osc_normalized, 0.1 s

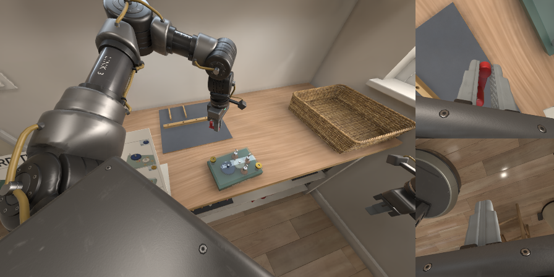R 463 -292 960, 0 0 -100, 69 -73 0, 0. L 509 250 962, 1 0 -100, -99 -11 -1, 16. Base. Head 33 49. Camera 115 44 1391, 55 36 -75, 55 -83 0

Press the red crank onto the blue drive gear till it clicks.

[0.000, 0.000, 0.000, 0.000, 0.000, 0.000, 1.00, -0.099, -0.112, 0.007, 0.003, 0.005, 0.232, 0.86, 0.000, 0.000, 0.000, 0.000, 0.000]
